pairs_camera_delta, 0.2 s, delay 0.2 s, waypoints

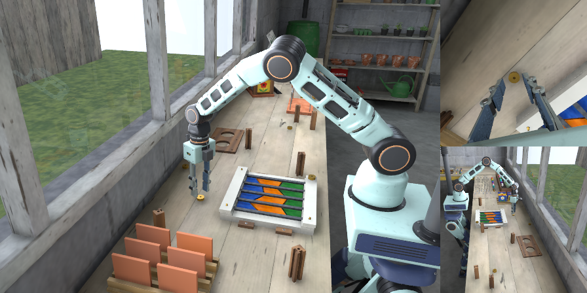R -71 147 1206, -1 90 43, 71 -29 64, 42. Base. Camera 708, 1 -90 -43

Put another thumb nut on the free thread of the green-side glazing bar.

position x=+0 y=+21 z=+12 rotation rx=+0.0 ry=+0.1 rz=+0.1 | base forward=+0 left=+0 turn_left=+0.0
